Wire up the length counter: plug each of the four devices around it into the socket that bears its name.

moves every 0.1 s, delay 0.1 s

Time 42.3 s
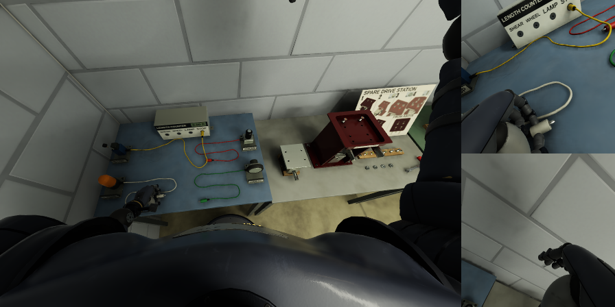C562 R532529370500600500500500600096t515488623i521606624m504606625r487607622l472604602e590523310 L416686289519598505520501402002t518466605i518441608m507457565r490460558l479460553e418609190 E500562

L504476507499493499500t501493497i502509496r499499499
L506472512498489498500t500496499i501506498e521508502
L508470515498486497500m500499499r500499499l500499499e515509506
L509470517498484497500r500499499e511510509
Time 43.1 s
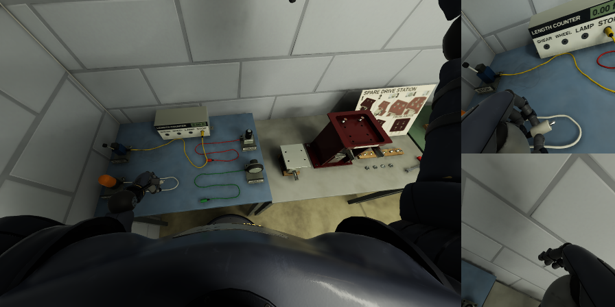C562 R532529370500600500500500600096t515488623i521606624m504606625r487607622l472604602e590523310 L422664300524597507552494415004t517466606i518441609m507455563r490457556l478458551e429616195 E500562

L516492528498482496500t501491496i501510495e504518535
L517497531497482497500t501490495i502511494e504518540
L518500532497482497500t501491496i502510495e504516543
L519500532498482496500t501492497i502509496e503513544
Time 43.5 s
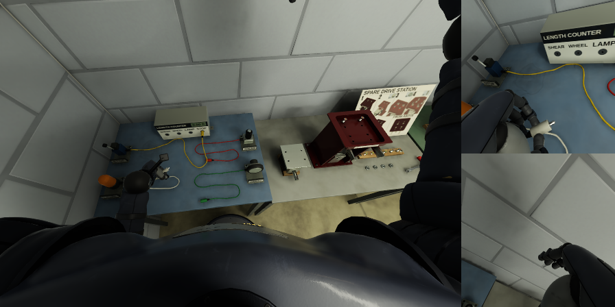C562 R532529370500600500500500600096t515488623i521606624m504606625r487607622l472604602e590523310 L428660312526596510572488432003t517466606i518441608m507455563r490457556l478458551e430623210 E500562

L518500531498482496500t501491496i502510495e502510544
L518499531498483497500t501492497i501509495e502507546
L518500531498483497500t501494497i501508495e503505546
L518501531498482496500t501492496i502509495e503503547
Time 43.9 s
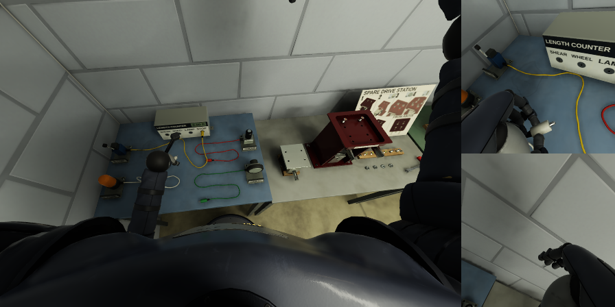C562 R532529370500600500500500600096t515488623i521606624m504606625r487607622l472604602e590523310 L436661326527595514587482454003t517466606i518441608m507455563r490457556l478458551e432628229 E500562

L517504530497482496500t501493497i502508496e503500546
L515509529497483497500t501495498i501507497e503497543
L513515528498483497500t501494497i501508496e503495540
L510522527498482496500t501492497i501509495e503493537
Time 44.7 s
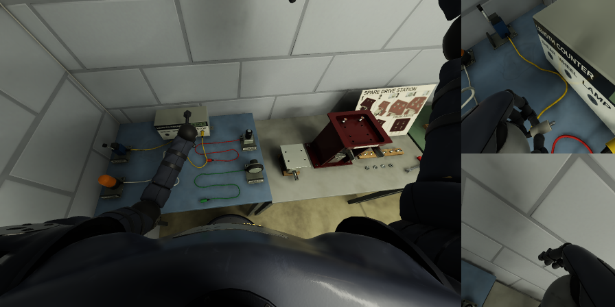C562 R532529370500600500500500600096t515488623i521606624m504606625r487607622l472604602e590523310 L448672350527594522596472503003t517466606i518442608m507455563r490457556l478458551e434625263 E500562

L502507505500496499500t501491496i502510495e500496509
Lt501492497i502509496
Lt501496498i501505497
L499500500500500500500i501506497
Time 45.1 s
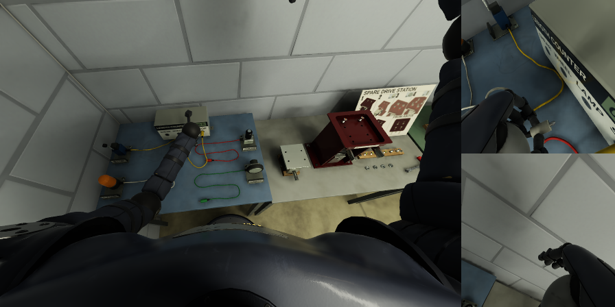C562 R532529370500600500500500600096t515488623i521606624m504606625r487607622l472604602e590523310 L449676353526594523595471511003t517466606i518441608m507455563r490457556l478458551e434623268 E500562

hold
L500500500
hold
hold
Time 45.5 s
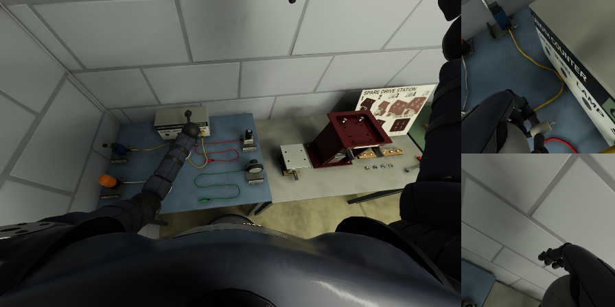C562 R532529370500600500500500600096t515488623i521606624m504606625r487607622l472604602e590523310 L449676353526594523595471511003t518466606i518441608m507455563r490457556l478458551e434623268 E500562

hold
hold
L499499510499499500500e498495512
L498499520499497500500e497490523
L496499527499496500500t500495498e501487528
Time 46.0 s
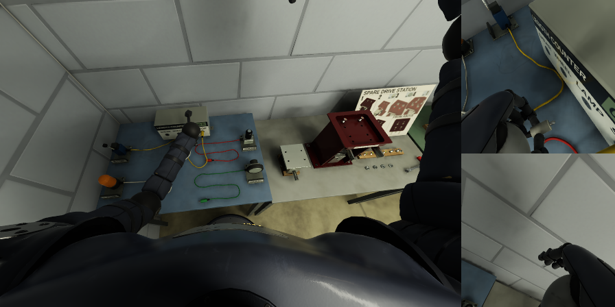C562 R532529370500600500500500600096t515488623i521606624m504606625r487607622l472604602e590523310 L449676354526594523595471511003t518466606i518441608m507455563r490457556l478458551e434622270 E500562

L497500527499496500500t500496498e507486527
L498499522499497499500t500495498
L498499515499497499500t501494498i502508496
L499499510t500495498i501507497
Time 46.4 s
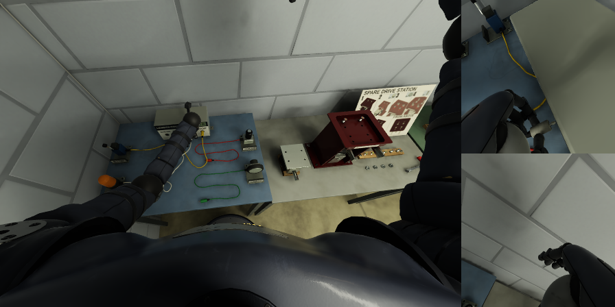C562 R532529370500600500500500600096t515488623i521606624m504606625r487607622l472604602e590523310 L447676365525594523594470517003t517466606i518441608m507455563r490457556l478458551e436616281 E500562

L500498507500498500500t501496498i501506497
L500498505t502495498i501507497
Lt502494498i501508496
Lt502493497i501509495
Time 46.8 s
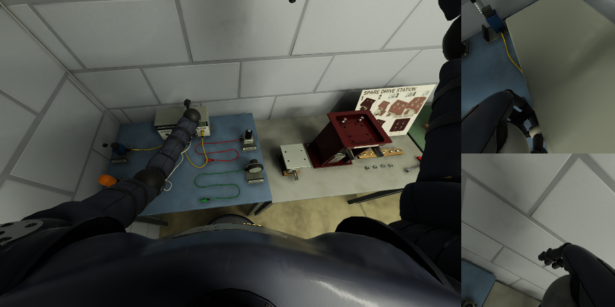C562 R532529370500600500500500600096t515488623i521606624m504606625r487607622l472604602e590523310 L447676368525594523593470520003t516466606i518441609m507455563r490457556l478458551e437614285 E500562

Lt502492496i502510494
Lt503488494i503514492m500500501r500501501l500500501
L500499505500499499500t505478487i505522484m500500502l501501501
L500499507500498499500t506470478i507529475m500500501
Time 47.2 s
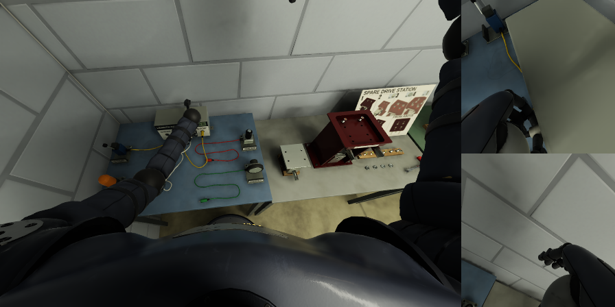C562 R532529370500600500500500600096t515488623i521606624m504606625r487607622l472604602e590523310 L447676368525594523593470520003t516466605i518441608m507455563r490457556l478458551e437614285 E500562

L500498509500498499500
L500497511500497500500t507471479m500500499l500499500
L500497513499497499500i507530475r500499499
L500496514500497499500t509473480i508531474
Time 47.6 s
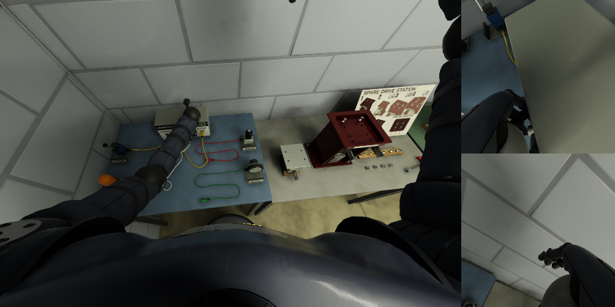C562 R532528370500600500500500600096t515488623i521606624m504606625r487607622l472604602e590523311 L447676369525594523592470524000t514463604i518440608m507455564r490458557l479459552e439613288 E500562

L500497513500497499500
L499496514500498500500
L499496513501499500500
hold
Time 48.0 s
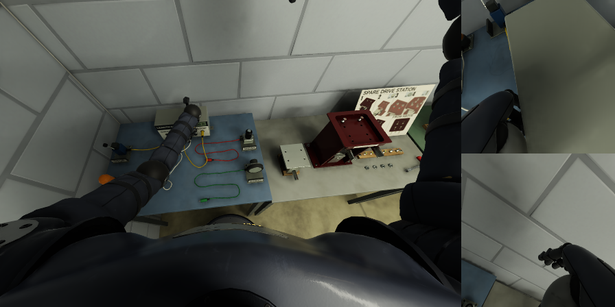C562 R532528370500600500500500600096t515488623i521606624m504606625r487607622l472604602e590523311 L447676371525594522591469529000t512462604i518439608m507455563r490457556l478458551e441610291 E500562

hold
hold
L498497507502504500500
L497498503502507501500
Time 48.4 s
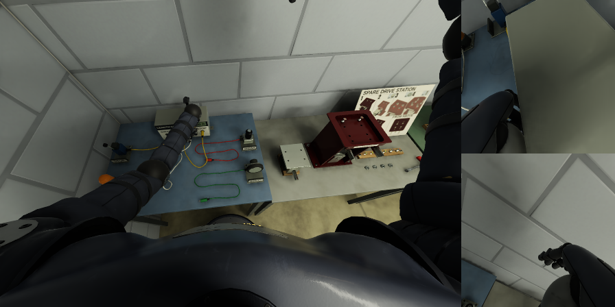C562 R532528370500600500500500600096t515488623i521606624m504606625r487607622l472604602e590523311 L448676372525594523590469529000t512461604i518439608m507455563r490457556l478458551e441610291 E500562

L497499498502508502500
L497500495502507502500
L498500496501505501500
hold
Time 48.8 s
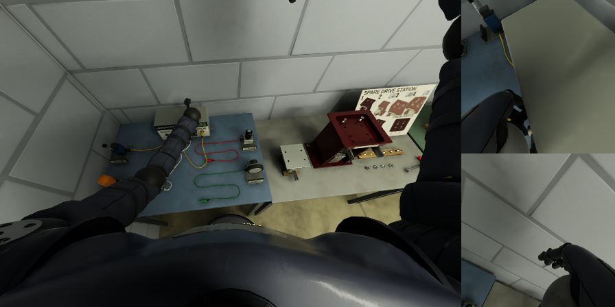C562 R532529370500600500500500600096t515488623i521606624m504606625r487607622l472604602e590523309 L447676369525594523593470519000t515462604i518439608m507455563r490457556l478458551e438614285 E500562

L498500497
hold
Lt505479486i506526483
L498500498t501492496i502510496
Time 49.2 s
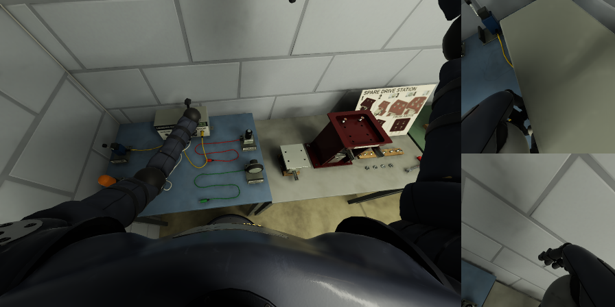C562 R532529370500600500500500600096t515488623i521606624m504606625r487607622l472604602e590523310 L447676369526594523594470518000t516462604i518439608m507455563r490457556l478458551e438614285 E500562

L499500499t500501500i500499500
L500500500t500501500i499498500
L500500502t500502499i499497499
L500500503t500504501i499497499
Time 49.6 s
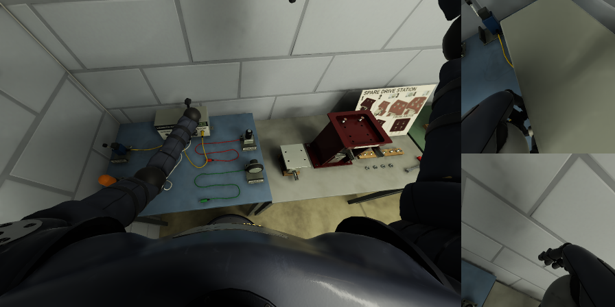C562 R532529370500600500500500600096t515488623i521606624m504606625r487607622l472604602e590523310 L447676370526594523594470518004t515465605i518437609m507455563r490457556l478458551e438614286 E500562

L500499503i500497499
L500497500t501503500i500499500m500500501r500501501l500500501
L499494497t501502500m500501505r500502503l500502503
L498488492t502502501m500502507r500503504l501503505
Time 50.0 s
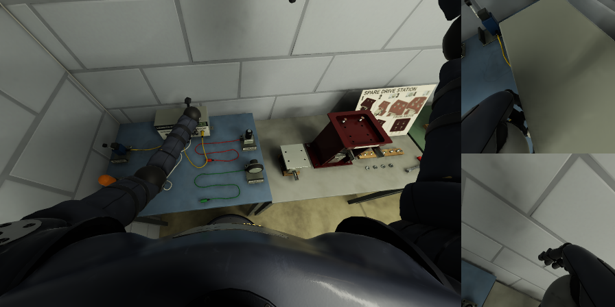C562 R532529370500600500500500600096t515488623i521606624m504606625r487607622l472604602e590523310 L447675370526594523594470518009t516469605i518435608m507455564r490457557l478458552e438613286 E500562

L497482489500501499500t501505501i500496500m500501507r500502506l500501504
L499475486500502496500t500513502i499488499m500500506l500500503
L503470484500503494500t498517507i498483506r500500504l500500502e480504488
L510467482499504491500t498514507e477502490
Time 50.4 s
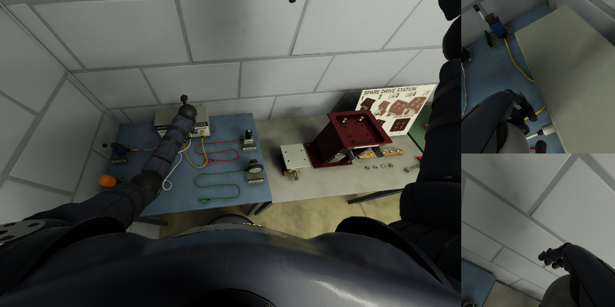C562 R532529370500600500500500600096t515488623i521606624m504606625r487607622l472604602e590523310 L447666365530593523593466516022t516479607i517427608m507457573r490460563l478460557e435616282 E500562

L515467479499506489500i499494505r500500502l501500501e484503490
L520470477499507487500t499503501l501500501e493506487
L524474476498507486500r500500501e498507486
L527479473498507486500t501500500l500501501e500508486
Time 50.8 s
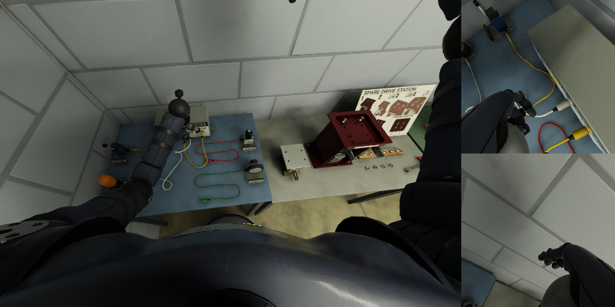C562 R532529370500600500500500600096t515488623i521606624m504606625r487607622l472604602e591523310 L455652356546587519587452509038t514489613i515417615m507456574r490460565l479460559e428618277 E500562

L529483472499507486500t501500500e494505486
L526487473499506488500e494504486
L522489477499505490500e499505488
L516493484499504492500
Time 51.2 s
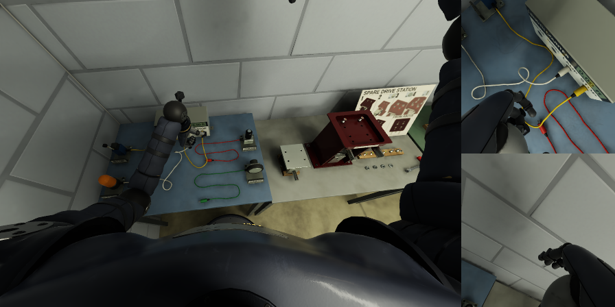C562 R532529370500600500500500600096t515488623i521606624m504606625r487607622l472604602e590523310 L466645344563577513577437502038t515489613i515417615m507456574r490460566l479461559e426620271 E500562

L510496491499503495500
L504498496
hold
L500500500
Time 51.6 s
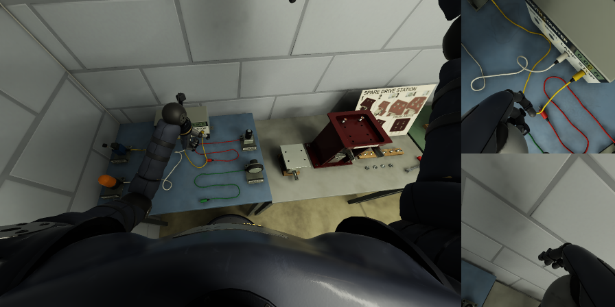C562 R532529370500600500500500600096t515488623i521606624m504606625r487607622l472604602e590523310 L470643341568573510573432500038t515489613i515417615m507456574r490460566l479461559e427622268 E500562

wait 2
B500500505
B500500514
B500500525
R497500500 L498500500 B500500534
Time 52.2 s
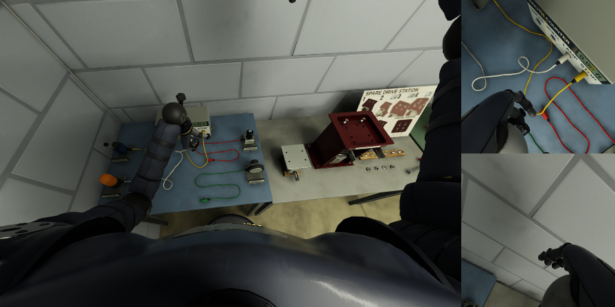C562 R532529370500600500500500600096t515488623i521606624m504606625r487607622l472604602e590523310 L470643341567573510574432500038t515489613i515417615m507456574r490460566l479461559e427622268 E500562

B500500543
B500500552
L499500499 B500500559
R499499500 L499500499 B500500565
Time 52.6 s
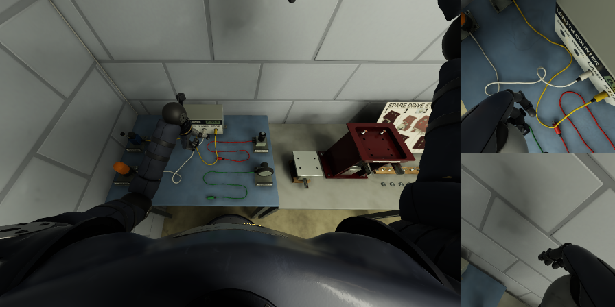C562 R532529370500600500500500600096t515488623i521606624m504606625r487607622l472604602e590523310 L470643341568573510573432500038t515489613i515417615m507456574r490460566l479461559e427622268 E500562

B500500571
B500500576
B500500579
R499500499 B500500581
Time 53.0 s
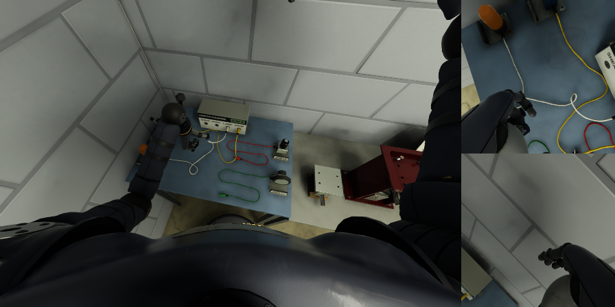C562 R531529370500600500500500600096t515488623i521606624m504606625r487607622l472604602e590523310 L470643340568573510573432500038t515489613i515417615m507456574r490460566l479461559e427622268 E500562

B500500582
B500500581
B500500579
B500500576
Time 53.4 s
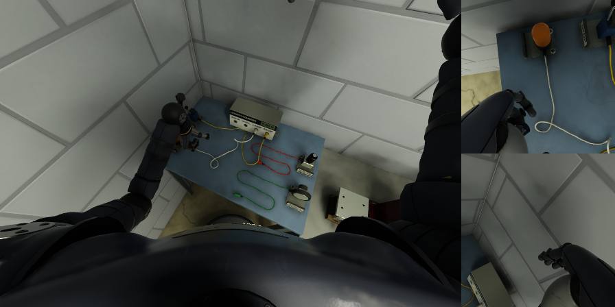C562 R531529370500600500500500600096t515488623i521606624m504606625r487607622l472604602e590523310 L470643340568573510573432500038t515489613i515417615m507456574r490460566l479461559e427622268 E500562

B500500572
B500500567
B500500561
B500500553
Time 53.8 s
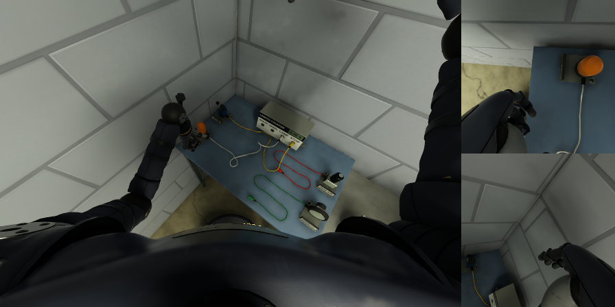C562 R531529370500600500500500600096t515488623i521606624m504606625r487607622l472604602e590523310 L470643340568573510573432500038t515489613i515417615m507456574r490460566l479461559e427622268 E500562

B500500544
R502500500 B500500535
B500500526
L502500500 B500500517
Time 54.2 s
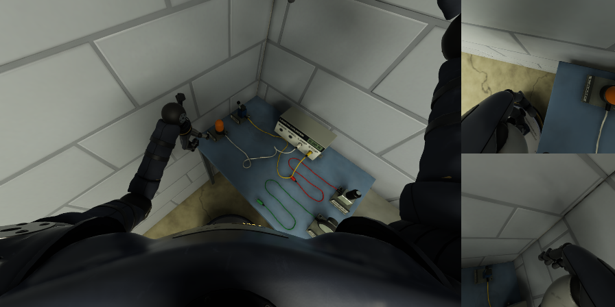C562 R531529370500600500500500600096t515488623i521606624m504606625r487607622l472604602e590523310 L470643340568573510573432500038t515489613i515417615m507456574r490460566l479461559e427622268 E500562

R502500499
hold
hold
hold
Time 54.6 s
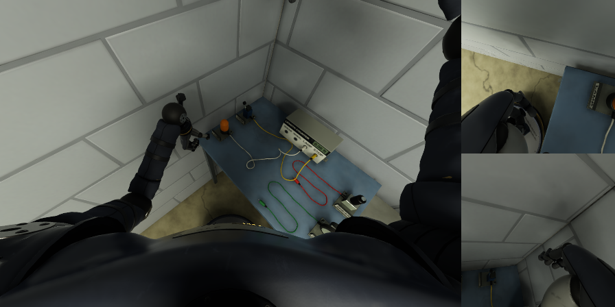C562 R532529370500600500500500600096t515488623i521606624m504606625r487607622l472604602e591523310 L470643341568573510573432500038t515489613i515417615m507456574r490460566l479461559e427622268 E500562

hold
hold
hold
Ri499500500m500493500r500499500
Ri497500500m500467494r500480501l501492504
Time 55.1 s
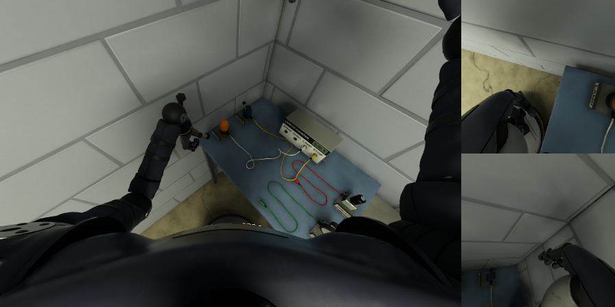C562 R532529370500600500500500600096t515488623i521606624m504606625r487607622l472604602e590523310 L470643341568573510573432500038t515489613i515417615m507456574r490460566l479461559e427622268 E500562

Ri495500500m501445473r501448487l503463506
Rm502451457r502438457l507439486
Ri497500500m502474462r502460448l506448460
Rr502488463l504475456
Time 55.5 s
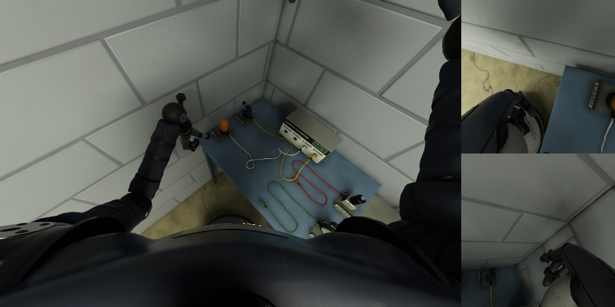C562 R532529370500600500500500600074t515488623i517604624m505551598r489552605l475563606e590523310 L470643341568573510573432500038t515489613i515417615m507456574r490460566l479461559e427622268 E500562

Rm500498493r501499488l500497472
Rm500500494r500500498l500500492
Rt500504501i500492501m500500496r500500497l500501496
R500501500t500512501i500484500
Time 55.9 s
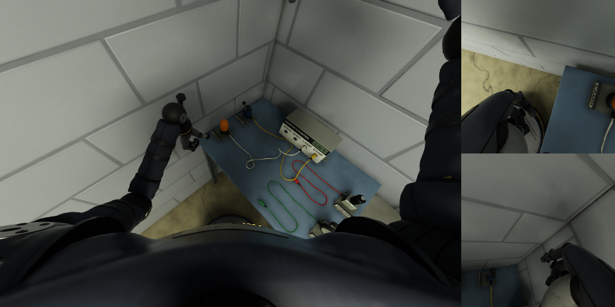C562 R532529370500600500500500600071t515488623i515605624m506543577r490540570l479538562e590523310 L470643341568573510573432500038t515489613i515417615m507456574r490460566l479461559e427622268 E500562

Rt500513501i500485497
R500501500t500511498i500486488
Rt500510493i501488484
Rt500512485i501490488
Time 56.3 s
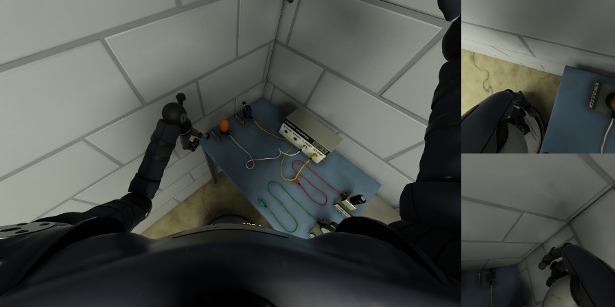C562 R532529370500600500500500600047t515502624i515585620m506544575r490540567l478539560e590524310 L470643341568573510573432500038t515489613i515417615m507456574r490460566l479461559e427622268 E500562

Rt500511485i501491494
Rt501511490i501492499
Rt501511496
Rt500508498i501492497m500500498r500501498l501500499
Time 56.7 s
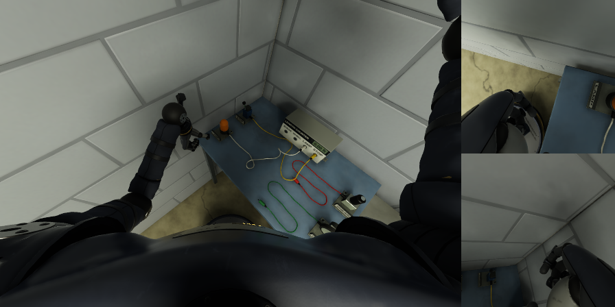C562 R532529370500600500500500600026t516517608i517571608m506544575r490540566l478539560e590524310 L470643341568573510573432500038t515489613i515417615m507456574r490460566l479461559e427622268 E500562

Rt500501499i500499500m500500499r500501500l501500500
Rt501500499
R498502500500500501500t501501500m500500501
R494505501499500504500t500507498i501493497m500500499r500500499l500500499
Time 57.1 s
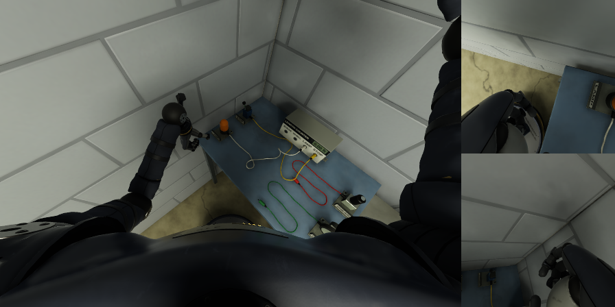C562 R532529370500600500500500600018t517523606i517568608m506543573r490541566l479539559e590524310 L470643341568573510573432500038t515489613i515417615m507456574r490460566l479461559e427622268 E500562

R490509501498501507500t500501500i500501500m500500501r500499500l499500500
R485512502498501511500
R481516502497501514500l500500501
R477519502495502518500e501517504
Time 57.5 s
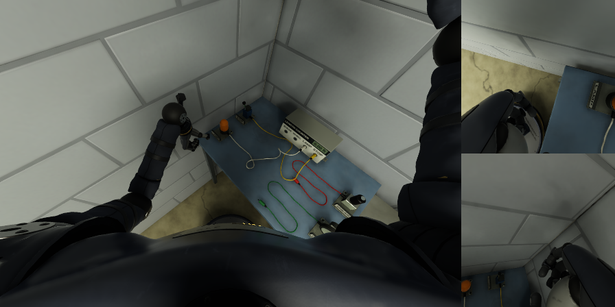C562 R527533370490599498500502600015t517526606i517568607m506543574r490540566l478539559e590527311 L470643341568573510573432500038t515489613i515417615m507456574r490460566l479461559e427622268 E500562

R473521501493503521500e502518503
R470521499492504524500e504524502
R467521497489506528500r500501500e504529502
R466520496486507531500e501532503
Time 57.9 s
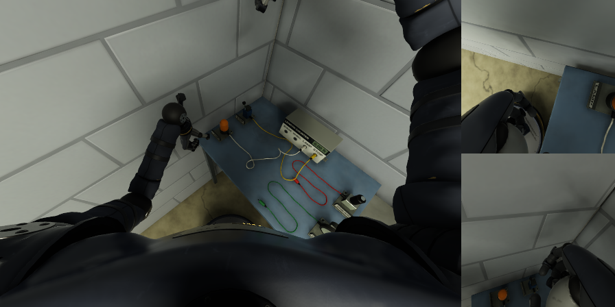C562 R515541370461591490503512599016t517525606i517569608m506543575r490540566l479539560e591536312 L470643341568573510573432500038t515489613i515417615m507456574r490460566l479461559e427622268 E500562

R466518495482508533500e501535501
R467515493479510535500e503539498
R470511493475512537500e503540496
R475508493470513539500e504542493
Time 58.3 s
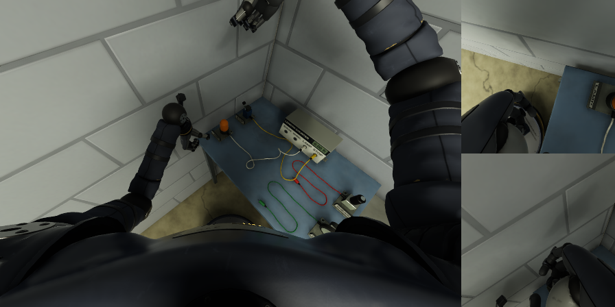C562 R498547368422558478502539592016t517525606i517569608m506543575r490540566l479539560e592550313 L470643341568573510573432500038t515489613i515417615m507456574r490460566l479461559e427622268 E500562

R480505495466514541500e504543490
R488504499462514542500e503545487
R497503503458514543500e503546483
R506505507455514543500
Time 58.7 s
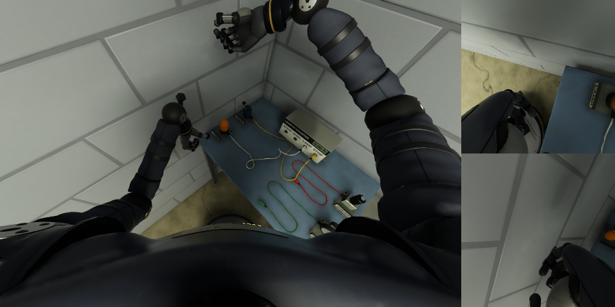C562 R489547366402492484484575564016t517525606i517569608m506543575r490541566l479539560e593569309 L470643341568573510573432500038t515489613i515417615m507456574r490460566l479461559e427622268 E500562

R515508511452514544500
R524514515450513545500
R532522517448512546500
R540531518447512547500
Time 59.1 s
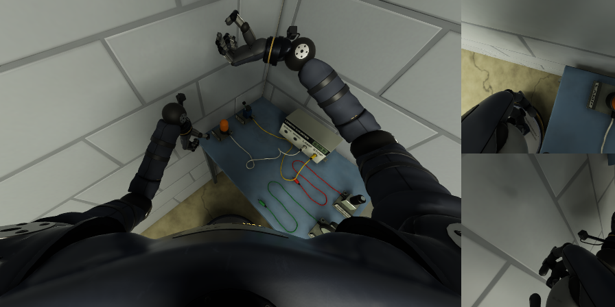C562 R495549372428438531438578514016t517525606i517569608m506543575r490541566l479539560e595588298 L470643341568573510573432500038t515489613i515417615m507456574r490460566l479461559e427622268 E500562

R545541517448512548500
R549551514449512549500
R552559508451513550500
R553566501454514550500e501530454
